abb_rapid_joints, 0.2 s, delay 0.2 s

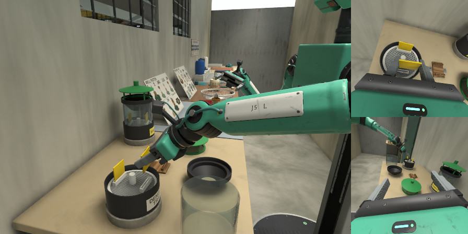R joints 2 30 20 136 -78 70 -57, 438 -222 1112, 42 91 -7, 84 -36 40, 110. L joints 109 65 -123 102 62 -26 -132, 712 385 1007, 75 -22 -62, -19 -98 11, 49. Torso joints 638. Base. Camera 567 873 1290, 12 -94 -32, -99 -12 -1
T_ROB_R: MoveAbsJ [2.0,30.0,20.0,135.5,-78.3,69.7,-57.0], vmax, fine, tool0;
T_ROB_R: g_MoveTo 110.0;
T_ROB_L: MoveAbsJ [108.7,65.4,-123.2,101.5,62.5,-25.8,-132.1], vmax, fine, tool0;
T_ROB_L: g_MoveTo 49.3;
Set_torso [637.9];
Set_base [0.0,0.0,0.0];

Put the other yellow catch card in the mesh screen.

T_ROB_L: MoveAbsJ [106.3,66.4,-123.8,99.8,62.4,-22.2,-133.9], vmax, fine, tool0;
T_ROB_L: g_MoveTo 39.4;
